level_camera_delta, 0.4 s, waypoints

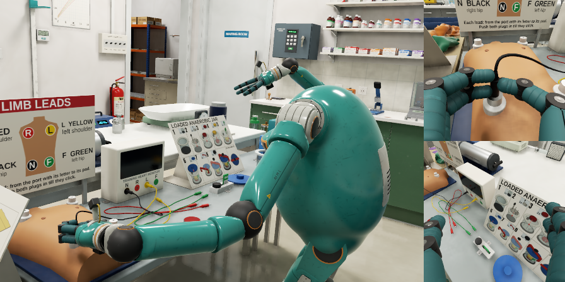R 138 141 1672, -85 50 -14, -16 0 99, 126, tips 0 -75 146, 12 74 147, -12 74 147. L -312 430 893, -68 20 71, 73 4 68, 4, tips 0 12 130, 12 -8 130, -12 -10 132. Base. Camera 558, 1 21 98, 100 -6 0

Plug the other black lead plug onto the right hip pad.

R499499499500500500500 L500505500500500499496t500489493i500505496m500509494 B500500500
